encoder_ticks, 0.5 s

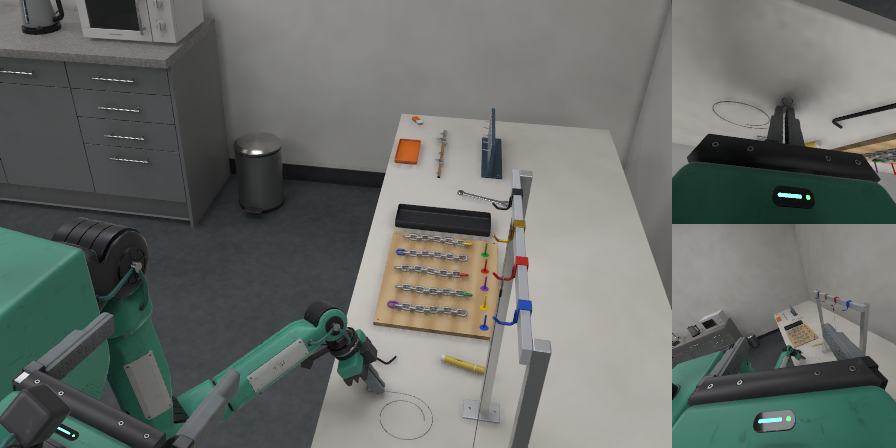R joints 72 34 -25 124 -71 57 10, 417 -40 1512, 1 100 -7, 99 -2 -15, 110. L joints 3 1 58 102 -159 80 138, 406 608 816, 53 13 -84, -25 97 -1, 4. Torso joints 757. Camera 689 -340 1895, -31 77 -56, 93 37 0
2864,2433,1762,3454,1238,2697,2159,110,2078,2057,2703,3213,240,2959,3613,4,757

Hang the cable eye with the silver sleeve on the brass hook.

2864,2433,1762,3454,1238,2697,2159,110,2080,2060,2703,3231,238,2980,3621,0,757
